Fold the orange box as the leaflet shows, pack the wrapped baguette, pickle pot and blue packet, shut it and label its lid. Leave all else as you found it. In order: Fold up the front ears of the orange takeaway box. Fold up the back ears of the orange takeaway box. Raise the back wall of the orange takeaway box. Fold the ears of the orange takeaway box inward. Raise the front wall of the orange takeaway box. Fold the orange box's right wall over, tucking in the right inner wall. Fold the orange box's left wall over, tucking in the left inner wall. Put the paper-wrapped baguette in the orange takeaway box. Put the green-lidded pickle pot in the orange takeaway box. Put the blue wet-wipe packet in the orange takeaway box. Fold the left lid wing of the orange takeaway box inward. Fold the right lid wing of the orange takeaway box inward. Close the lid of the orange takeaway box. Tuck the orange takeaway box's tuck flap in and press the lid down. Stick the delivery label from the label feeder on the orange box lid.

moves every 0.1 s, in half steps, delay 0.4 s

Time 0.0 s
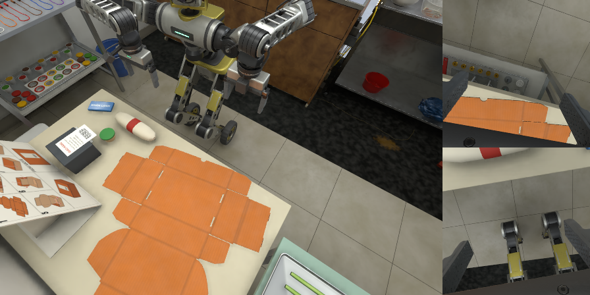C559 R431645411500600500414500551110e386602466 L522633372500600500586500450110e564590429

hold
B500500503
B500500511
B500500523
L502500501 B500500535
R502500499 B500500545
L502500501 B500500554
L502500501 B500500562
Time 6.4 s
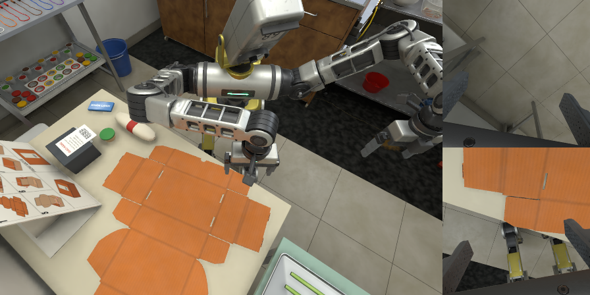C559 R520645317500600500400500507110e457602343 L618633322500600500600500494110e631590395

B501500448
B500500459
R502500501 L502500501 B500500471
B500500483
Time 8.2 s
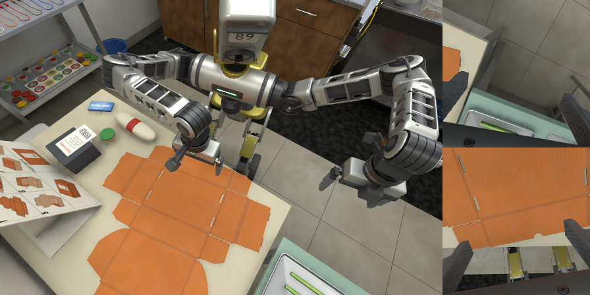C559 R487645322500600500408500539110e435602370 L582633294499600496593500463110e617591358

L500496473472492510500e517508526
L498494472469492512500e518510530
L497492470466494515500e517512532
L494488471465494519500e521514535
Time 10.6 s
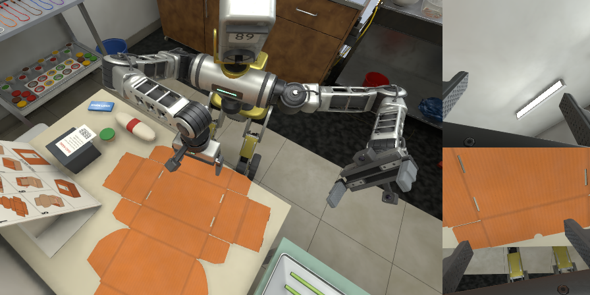C559 R487645322500600500408500539110e435602370 L561588282429459443547412505110e639629371

L412556611385526472500
Re500500500 L423574604387530474500e463494435
L436588594390532475500e462482440
L449602587387538474500e458472444
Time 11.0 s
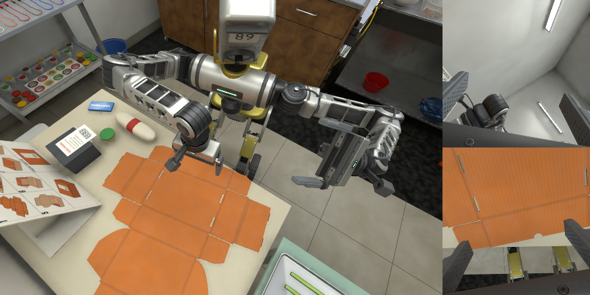C559 R487645322500600500408500539110e435602370 L540587303411454492529433568110e635636356

L461608566394540472500e457468447
L479606542404540473500e459462456
L493604525410542473500e461460463
L504596507416544473500e462462468
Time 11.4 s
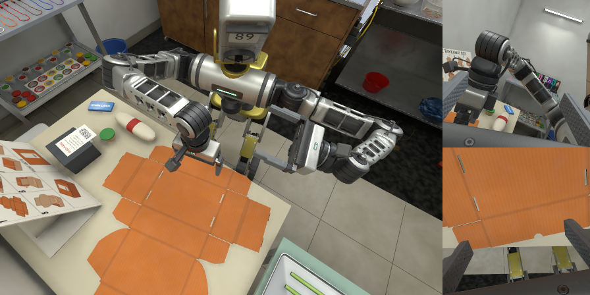C559 R487645322500600500408500539110e435602370 L524601325409485538539495592110e628636343

L513586491423542473500e462458474
L521574477430540470500e466456481
L526562468434538470500e467456486
L528548462443536468500e466458488
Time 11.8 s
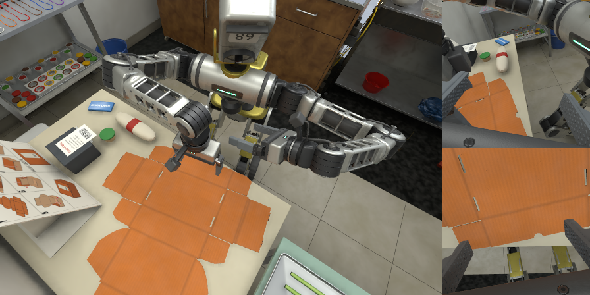C559 R487645322500600500408500539110e435602370 L518624336426538556568544559110e620628333

L529534459449532468500e471458493
L532522457455528470500e477460499
L531514459460524473500e479466500
L528508462466520475500e481472501
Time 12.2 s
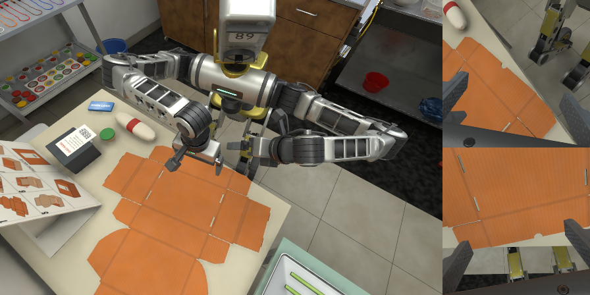C559 R487645322500600500408500539110e435602370 L522640332455578543588546509110e612620329

L523502465471516477500e483476501
L519498470477512480500e485478502
L517496478484510485500e489482503
L513496485489508488500
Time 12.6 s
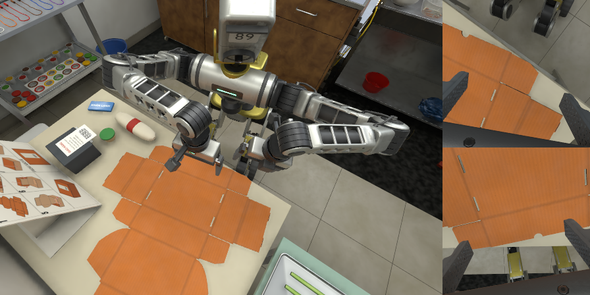C559 R487645322500600500408500539110e435602370 L529646323481596519594523477110e607612328

L507498490492504493500
hold
hold
hold
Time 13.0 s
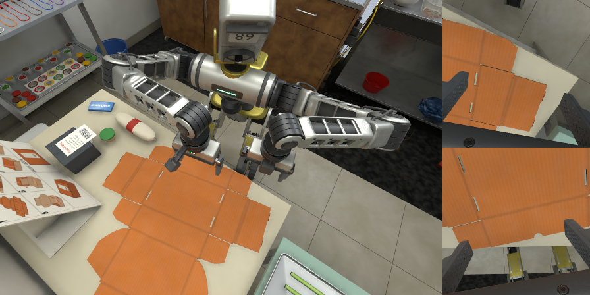C559 R487645322500600500408500539110e435602370 L533646317497600503593504465110e604607328

R461512524500500500471 L500536500500500500463
R423524548500500500460 L500572500501500498460
R405528559500500500460 L499588502502500499460
R407528558500498500460 L500586500502500501460e509528492
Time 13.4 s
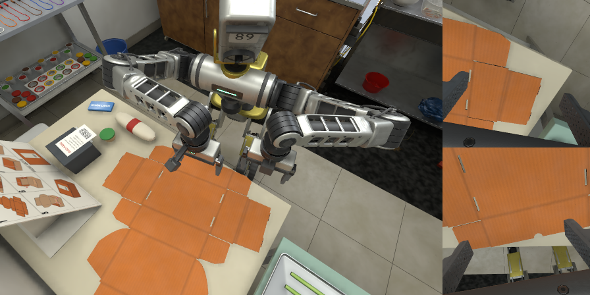C559 R487645322500600500408500539110e435602370 L534646315500600500593500463110e603606328

R409528558500498500467e419522569 L502586501500500500460e506524493
R407532558502498501470e426524574 L499580502500500500463
R412536557e432530573 L499550502
R417542554e438538575
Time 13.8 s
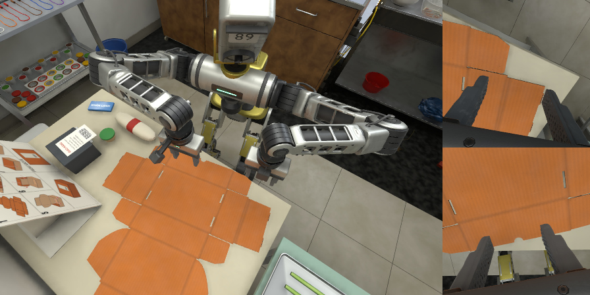C559 R474649330500600500408500539056e421604377 L534658315501600500593500463066e604611327

R420552549e446542574
R425560546e453548574 L500500500
R430566546e462546572 L501500498
R435566541
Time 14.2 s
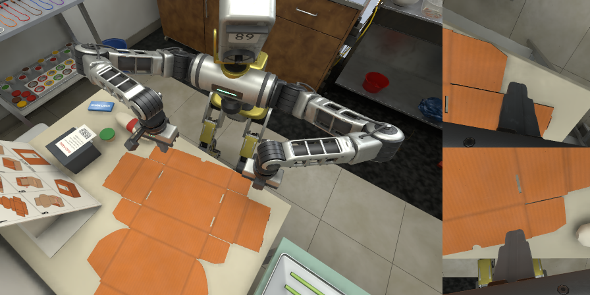C559 R455656342500600500407500537000e404610393 L534673316500600501593500463000e605616325

R460542523
R485514508
R500500500
hold
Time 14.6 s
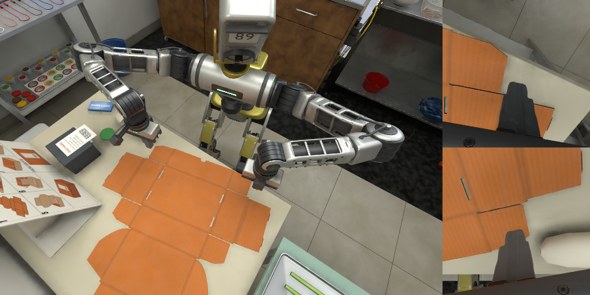C559 R439668352500600500407500537000e394620409 L534673316500600501593500463000e605616325

R500504500 L499504502
R502528501 L499528502
R502550501 L497550503
R502550501 L497548503
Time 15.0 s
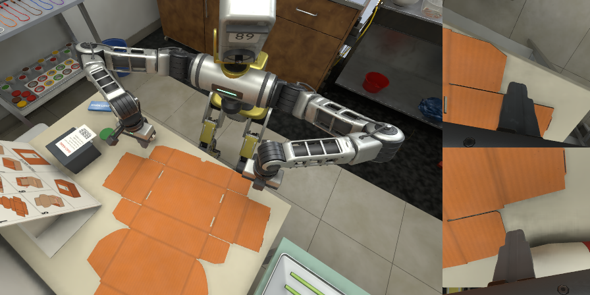C559 R434674356500600500407500537000e392623414 L534673316500600501593500463000e605616325

R504532501 L497532503
R509514498 L493516504
R514504494 L486504504
R514498494 L488496505
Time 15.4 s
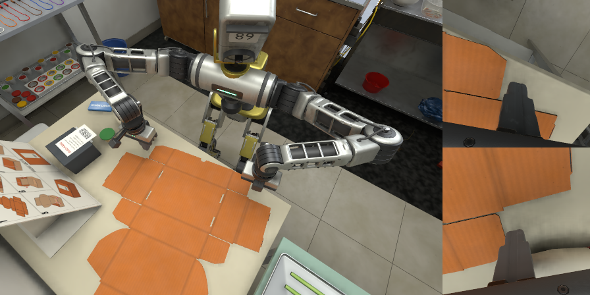C559 R434679356500600500407500537000e392626414 L534679316500600501593500463000e605618324

R509490497499500498500 L495488503
R507480496496500493500 L495478503502500507500
R510472495493500488500 L491470503505502512500
R517464493492500479500 L484464506508502521500
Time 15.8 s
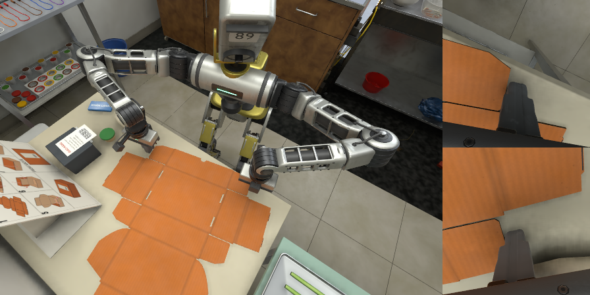C559 R435683355499600500407499537000e392627412 L532683317501600500593500463000e603619323

R524460489488500469500 L474460509510500530500
R538460484486498464500e496500528 L462460514514500536500
R550464480484498464500 L450464520514500538500e516506511
R564474475490500472500 L438476525512500529500
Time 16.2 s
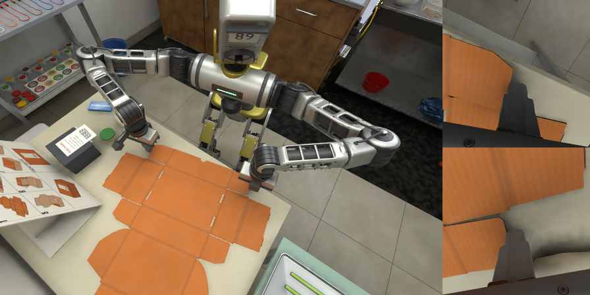C559 R437680355503600499407503537000e392626413 L532679317498600502593503463000e604619323

R566480474494500484500 L434480526506500516500
R569490473 L432492525
R567504472 L434504526501500502500
R562520475 L438520525e443484474
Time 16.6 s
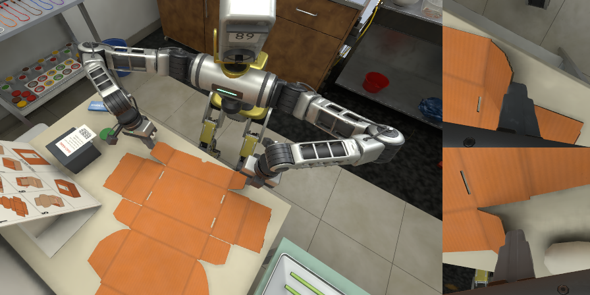C559 R443671353525596490410527536000e391626419 L525671320476596510590527464000e610620326

R554532479 L446532521e446490478
R540538485 L459536517e457498483
R529536488 L471534512
R519530491 L481530509
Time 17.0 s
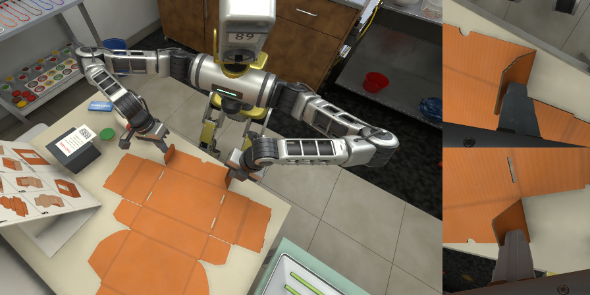C559 R457669347531594488412533535000e393624408 L511669325469594513588533465000e600617322

R514524494 L486526506
R509518498 L493518502
R501504498 L498504499
R488470490501500504500e504478499 L501468484497500495500
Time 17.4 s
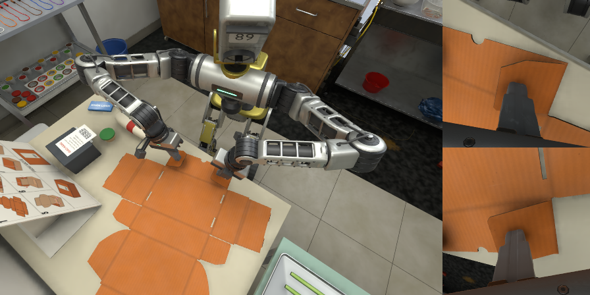C559 R466676343531594488412533535000e396625399 L502676329469594513588534465000e591616318

R474438475503500509500e513460491 L503438463495500490500
R456442451506500514500 L499444435494500486500
R439468432507500517500 L496470409493500481500
R426490428507500517500 L502490396493500483500
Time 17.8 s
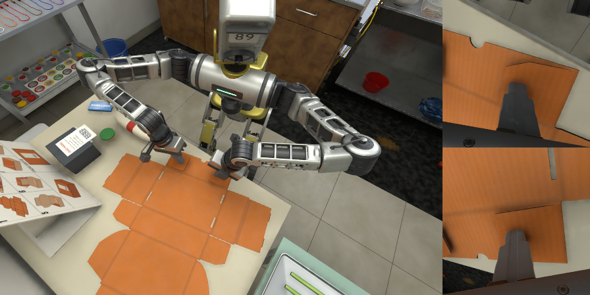C559 R468680342531594488412534535000e397626397 L500680330469594513588534465000e588617316

R421500437506500514500 L514498400494500486500e476500495
R420504447504500514500 L523504404495500488500e483504495
R417508450503500511500 L524508407495500488500e483506495
R416510452503500511500 L528510408495500488500e481508494
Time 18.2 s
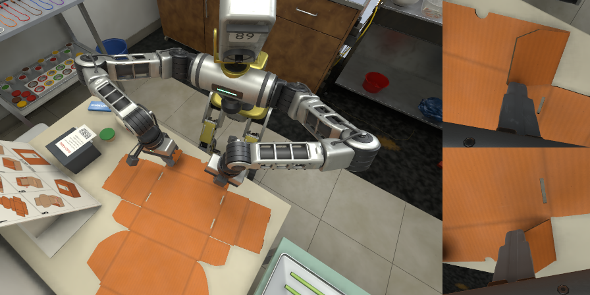C559 R459670333522597491410524536000e400620393 L500670317478597509590523464000e584613317

R416510452503500511500 L528508408495500490500
R416508452503500511500 L528508408495500490500
R416508452505500512500 L528510408495500490500
R416510452505500512500 L526508407493500488500
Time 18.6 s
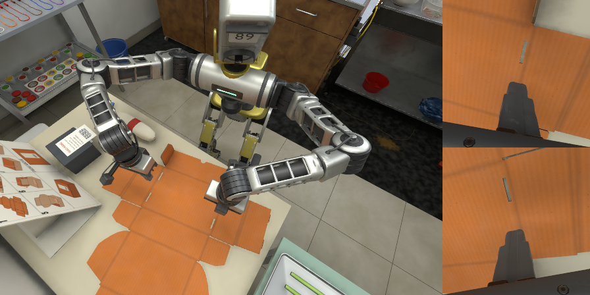C559 R442670321513599495408514537000e403620388 L504670296488599506592514463000e579614315

R423508456503502511500 L526508414495500488500
R450504472 L516504446
R482502490499500504500
L501498498
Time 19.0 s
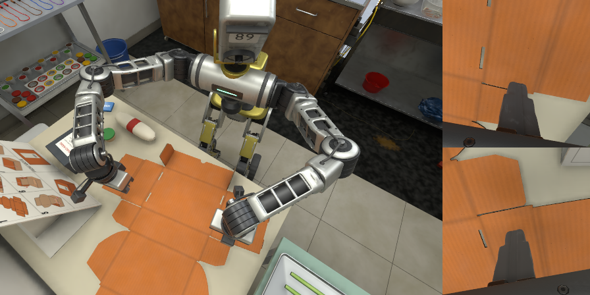C559 R424672310505600499407506537000e407622382 L510672276495600503593506463000e573616314

L500500500498500499500
R501504498 L501504498
R502528492 L499528496
R504552487 L500552494500498500500
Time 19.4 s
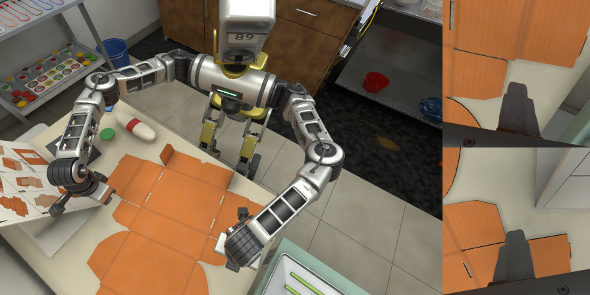C559 R413673304501600500407501537000e412623376 L514673265500600501593500463000e567619312

R502554488 L500554494
R502536494500498500500e504508495 L499536498
R509518497e504502493 L491516503
R516504494500500500500e507500492 L486506506
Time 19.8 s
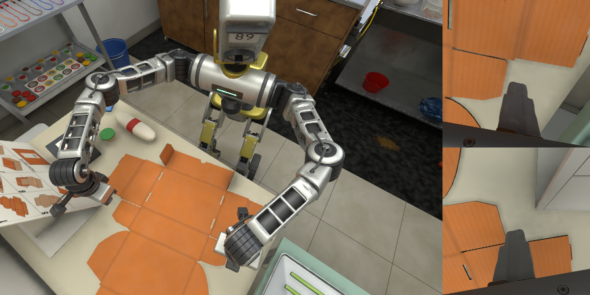C559 R414675304500600500407500537000e412624376 L514675264501600500593500463000e567620312

R516498494 L486496504
R512490495 L491488502
R507480496498500493500 L493476502502500507500
R509470497495500488500 L490470505504500514500
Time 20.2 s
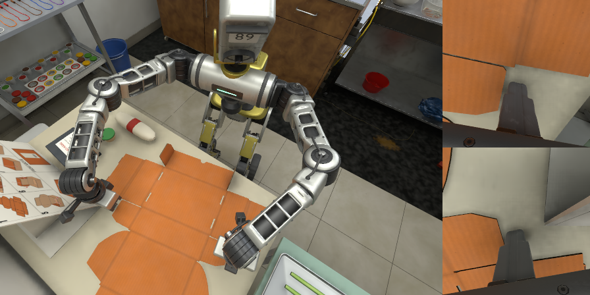C559 R414683302500600500407500537000e412627375 L513683264501600500593499463000e566623311

R519464493492498479500 L483464507508500521500
R526460491488498471500 L474460511510502528500
R540460485486498464500 L462460516514502536500e518498501
R554464481486500462500 L447464522514502538500
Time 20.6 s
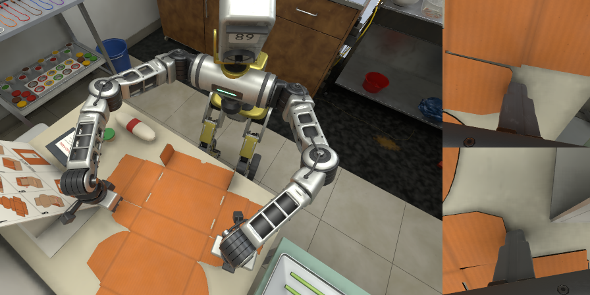C559 R416681302501600500407501537000e413627374 L512681264500600501593500464000e565623311

R566474474490498472500 L434474526510502528500
R567484472494500484500 L434484526506500514500
R569490473496500493500 L433490528504500507500
R568504475 L434504526
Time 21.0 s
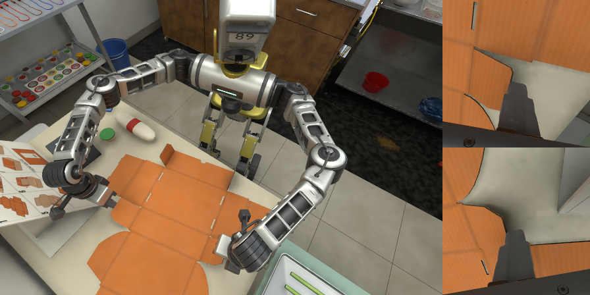C559 R419673300518598492409520536000e411626376 L509673265482598507591520465000e569622312

R563522477 L439522523
R554532479 L446534521
R541536483 L457538516
R531534488 L469534512
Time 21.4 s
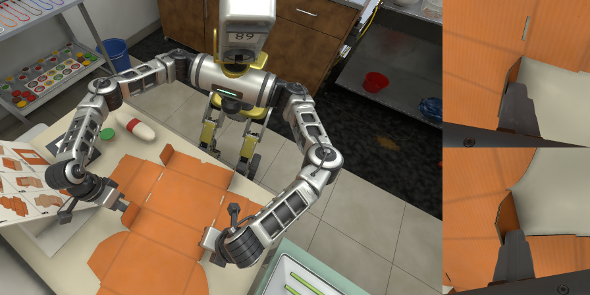C559 R433669295531594487413534535000e414626373 L495669271469594513588534465000e565622312

R519530491 L481530507
R514526494 L488526505
R507518496 L493518504
R504504501 L497504503
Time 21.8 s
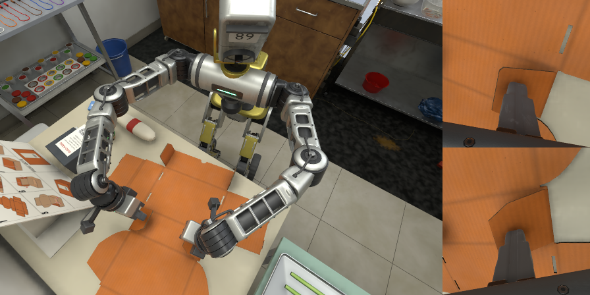C559 R444675290532594487412534534000e419629369 L483675275469594513587534465000e558625311

R504470507501500502500 L507466504497496495500e503472505
R510442516 L518430510497492491510e508448509
R529446528499500498500 L527426523497480489509
R546476535497500491500e468488530 L534448531498470487510
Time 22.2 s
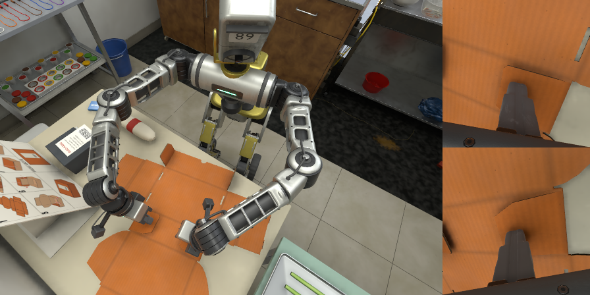C559 R448680289532594487413534534000e420631367 L480680277468594513587534466000e556627311

R559498534494500484500e466500529 L538462534498464487500
R562502531494500484500 L539464537498462487515
R559508526495500488500 L536472540500462487500
R557514519497500491500 L534480539501464490512
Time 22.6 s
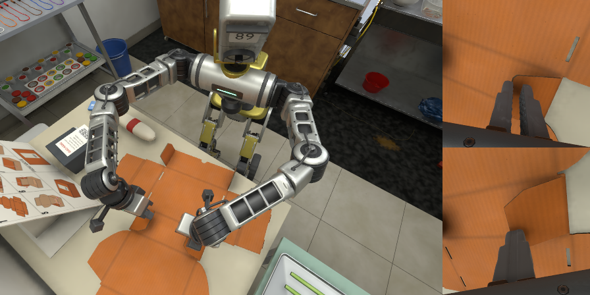C559 R451671292531594487412534534000e418627369 L483669279473596509591529471008e559619313

R557520513498500493500 L530486540502464492500
R556524508498500493500 L529492544502462492511
R557526507 L526496545504462493500
R553526505499500496500 L524498545504464495511e521476515
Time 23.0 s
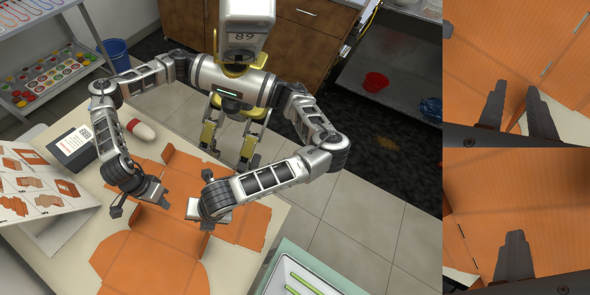C559 R463672299540590484416543533000e413628374 L491662287481598501598519497024e567610316

R541524504499500496500 L524502545504464495500e520474516
R524522503499500496500 L525502547504462493512
R510518501 L525502547504462493500
R502518501 L524502545504464495511
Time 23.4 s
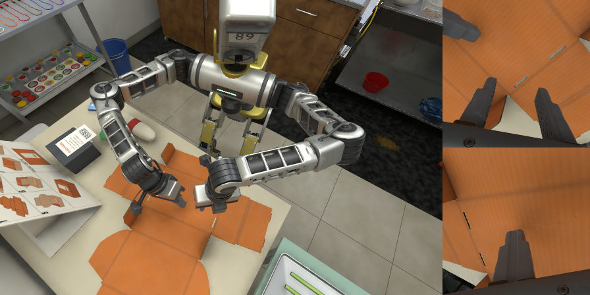C559 R475676301544588482418548532000e414630373 L497660296487599498596513524047e573605318

R500516500 L524502545504464495500
R500524500 L524502545504464495511
R500530500 L524502547504462495500
R500534500 L524502545504462493512e511478520
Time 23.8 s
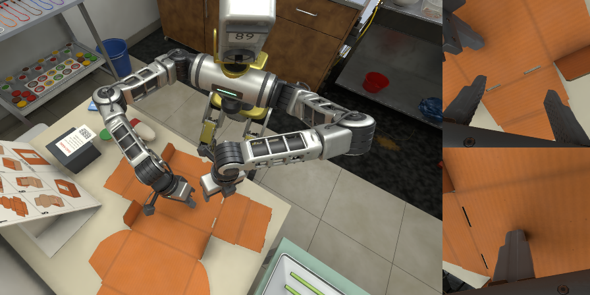C559 R481681302547587482420550532000e415633371 L502660306492600498587508549070e577600322

R500536500 L524502545504464493500e509478519
L523502540504466495500e509482517
L514502523503478497500
L505502506
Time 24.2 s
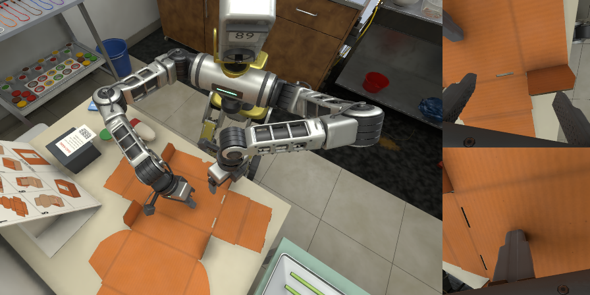C559 R481681302547586481420551531000e414634372 L507660316496600498570504571092e581597324

hold
hold
hold
hold
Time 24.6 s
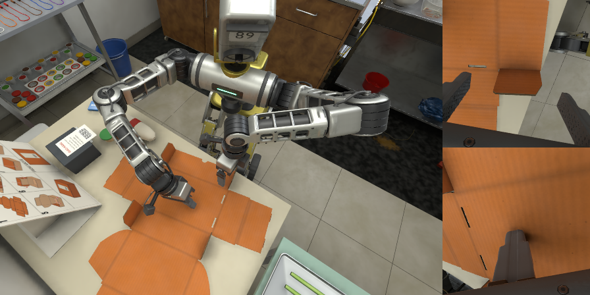C559 R481682302548586480420552531000e414634372 L512660325500600499552500585104e583593328

L497502495
hold
hold
L499502496
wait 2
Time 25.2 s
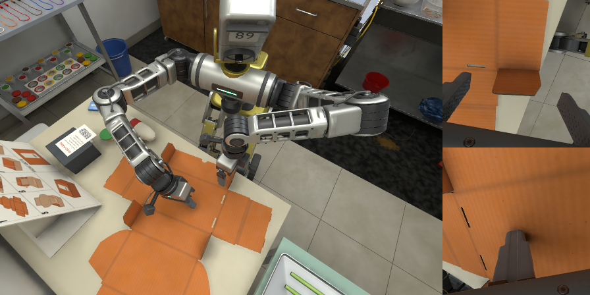C559 R481682302548586480420552531000e414634372 L512660325501600500552500585104e582593328

L508532494502488501500
L516562490502476501500
L517564486500476500500
L509546484500482500500
L500526479500490500500
L493508475e492500498
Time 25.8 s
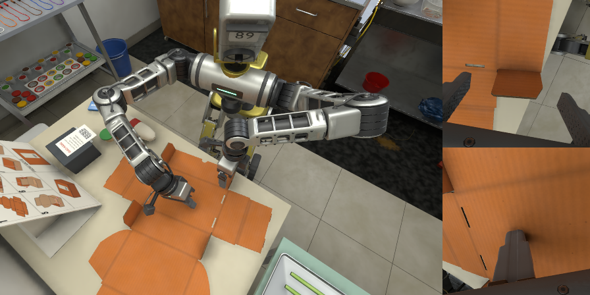C559 R481682302548586480420552531000e414634372 L513665324500600500547499588104e583594327

L492492477
L492482479
L490476476
R500534500 L486474469
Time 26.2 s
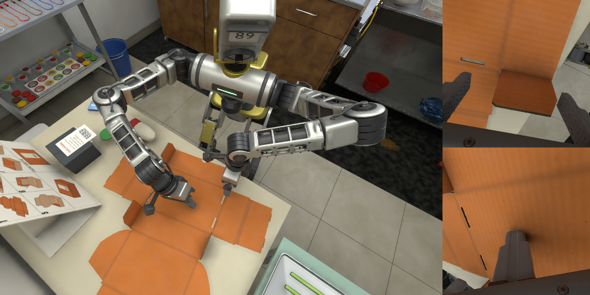C559 R481682302548586480420552531000e414634372 L514673321500600500537500593104e583597325

L485476460
L483478453
R501536502 L480482448
L479488446
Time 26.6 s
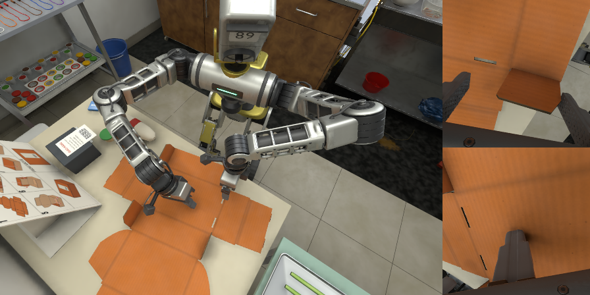C559 R481682302548586480420552531000e414634372 L513669317501600501537499593106e582596325

L478498441
L478506441e471508491
L479518444e471508491
L480522448
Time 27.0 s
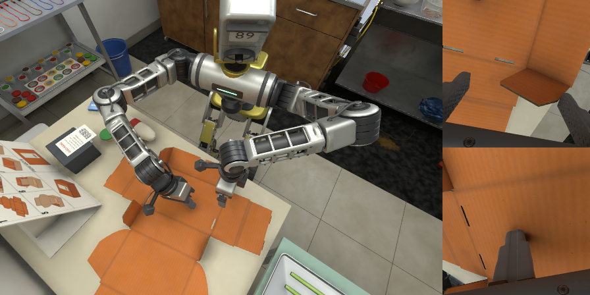C559 R481682301548586480420552531000e414634372 L510663309501600502537498593106e579597324

L481508451
L480490450
L468480432
L461488413498500501506
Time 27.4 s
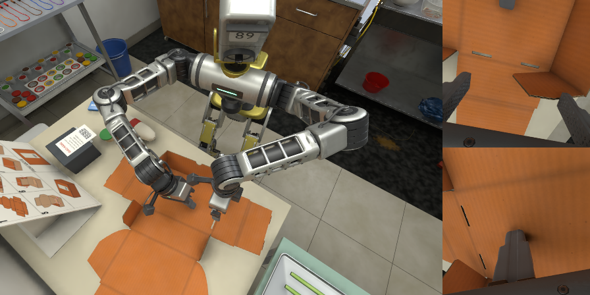C559 R481682301548586480420552531000e414634372 L505662299501600502537497593104e573598322

L459502406
L463516416
L477540445
L490560476
